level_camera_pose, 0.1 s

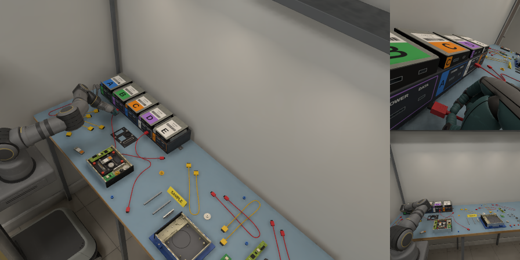R -315 1172 1220, 32 88 34, 83 -9 -55, 0, tips 15 31 91, 16 43 92, 6 38 53. Base. Camera 1203, 7 72 70, 99 -10 0
R421793555532588534583491445000t500500500i500500500m500500500 B500500500

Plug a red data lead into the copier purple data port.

R423793557533588534583491445000t501509495i502491494
